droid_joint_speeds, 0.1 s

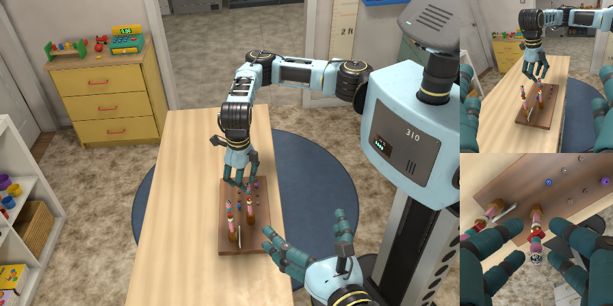R joints 90 54 -82 110 93 -97 -155, 446 -203 195, 0 0 -100, -85 -53 0, 22, tips 19 -19 131, 19 19 131, -19 19 131, -19 -19 131. L joints 51 36 -12 85 -52 93 -145, 483 155 407, -14 -99 -10, -99 15 -8, 112, tips 19 66 131, 19 -66 131, -19 -66 131, -19 66 131. Torso joints 705. Base. Camera 720 483 943, -26 -71 -66, -91 41 -9

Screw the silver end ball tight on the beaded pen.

[0.01, -0.14, 0.00, -0.17, -0.01, -0.02, -0.03, 0.80, 0.000, 0.000, 0.000, 0.000, 0.000, 0.000, 0.000, 0.000, 0.000, 0.000, 0.000, 0.000, 0.00, 0.00, 0.00, 0.00, 0.00, 0.00, 0.00, 0.00, 0.000, 0.000, 0.000, 0.000, 0.000, 0.000, 0.000, 0.000, 0.000, 0.000, 0.000, 0.000, 0.000, 0.000, 0.000, 0.00]
